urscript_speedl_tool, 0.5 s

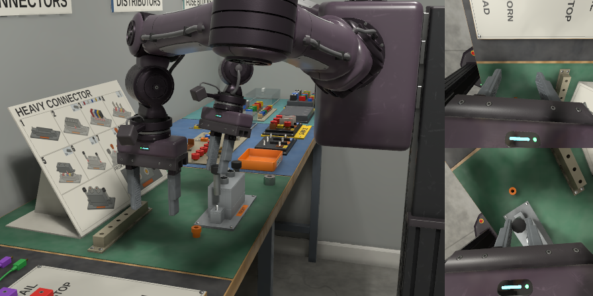R -12 333 1077, -19 96 -20, -71 0 70, 24. L -118 333 857, 0 100 0, -93 0 38, 63. Base. Camera 464, 0 26 97, 100 0 0

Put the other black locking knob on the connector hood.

speedl(in_tool([-0.005, -0.002, 0.025, 0.00, 0.00, 0.00]), a=5) # right
rq_move(253) # right
speedl(in_tool([0.000, 0.000, 0.000, 0.00, 0.00, 0.00]), a=5) # left
rq_move(109) # left
set_base([0.000, 0.000, 0.000])
